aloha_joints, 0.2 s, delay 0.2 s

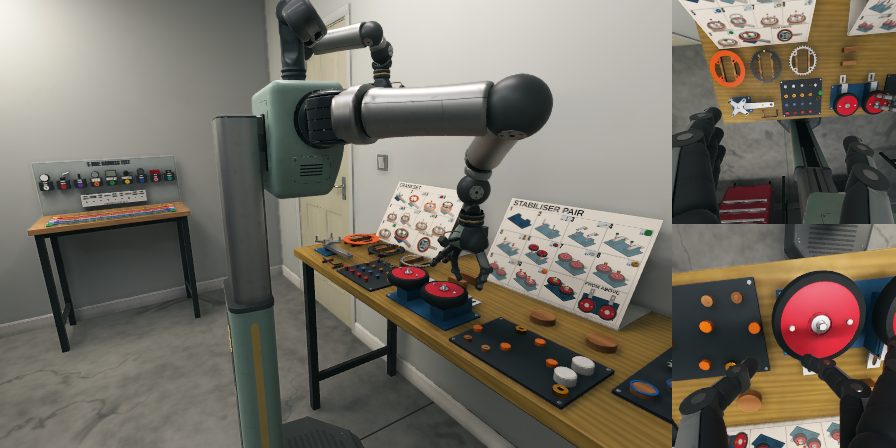R joints 94 59 -114 122 -69 -10 53, 412 -280 121, 2 3 -100, -12 99 3, 46, tips 0 -37 145, 23 102 129, 0 26 147, -23 103 129. L joints -19 146 51 110 -82 54 -120, 431 224 529, 0 0 -100, 0 -100 0, 126, tips 0 76 145, 23 -74 147, 0 -74 147, -23 -74 147. Torso joints 869. Base. Camera -208 -980 495, 34 91 -24, 93 -36 -3
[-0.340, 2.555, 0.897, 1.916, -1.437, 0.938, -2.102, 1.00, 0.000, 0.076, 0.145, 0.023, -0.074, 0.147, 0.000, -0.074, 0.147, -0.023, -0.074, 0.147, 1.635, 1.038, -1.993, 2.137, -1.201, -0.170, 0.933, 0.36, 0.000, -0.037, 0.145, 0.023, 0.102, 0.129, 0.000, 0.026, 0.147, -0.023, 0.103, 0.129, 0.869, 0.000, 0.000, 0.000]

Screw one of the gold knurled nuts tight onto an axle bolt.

[-0.339, 2.556, 0.896, 1.915, -1.438, 0.939, -2.103, 1.00, 0.000, 0.076, 0.145, 0.023, -0.074, 0.147, 0.000, -0.074, 0.147, -0.023, -0.074, 0.147, 1.665, 1.048, -2.024, 2.088, -1.184, -0.129, 0.580, 0.28, 0.000, -0.030, 0.145, 0.023, 0.103, 0.129, 0.000, 0.026, 0.147, -0.023, 0.102, 0.129, 0.869, 0.000, 0.000, 0.000]
